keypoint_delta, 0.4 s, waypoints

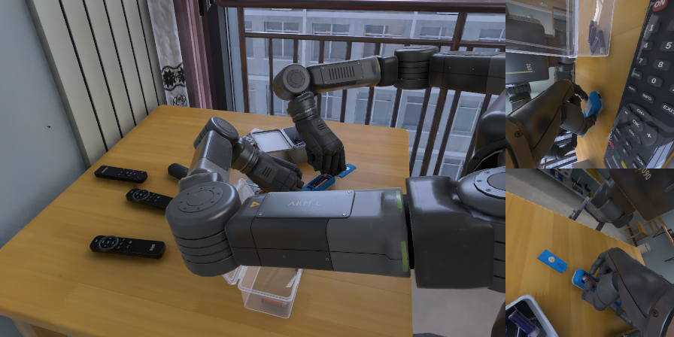R 138 541 736, -5 100 -5, 67 0 -75, 5, tips 18 33 106, 18 61 108, 6 43 74, -10 40 66, -22 39 60. L 63 555 670, 48 76 44, -68 0 73, 13, tips 12 -33 122, 14 -78 123, 7 -45 63, -10 -43 56, -22 -42 51. Base. Camera 573, -3 58 82, 100 5 0

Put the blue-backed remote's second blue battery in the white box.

R501517501502501497496501503t500500500i499500500m499500500r500500500l500500500 L503506500508501488490501507t509457474i511558473m500500500r500501500l500500500 B500500500
